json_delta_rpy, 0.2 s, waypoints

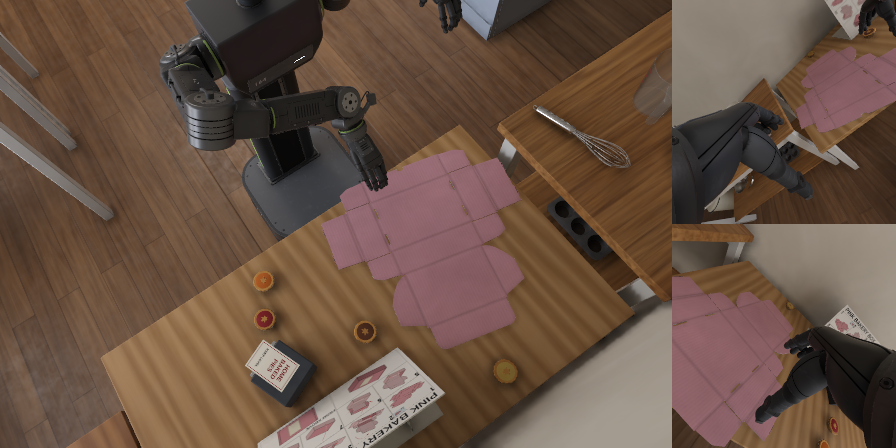R 473 41 1020, 0 0 -100, 100 0 0, 81, tips 13 -10 103, 18 89 104, 3 90 105, -11 90 102, -24 88 86. L 279 365 1148, 0 0 -100, -100 0 0, 81, tips 13 10 103, 18 -89 104, 3 -90 105, -11 -90 102, -24 -88 86. Base. Camera 962 -272 2122, -35 14 -93, 55 83 -9

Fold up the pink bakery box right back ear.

{"right": {"position": {"x": -0.9, "y": -0.6, "z": 0.8}, "rotation": {"roll": 0.1, "pitch": -0.1, "yaw": 0.0}}, "left": {"position": {"x": -0.8, "y": -0.8, "z": 0.6}, "rotation": {"roll": 0.1, "pitch": -0.1, "yaw": 0.0}}, "base": {"forward": 17.1, "left": 59.4, "turn_left": -2.4}}
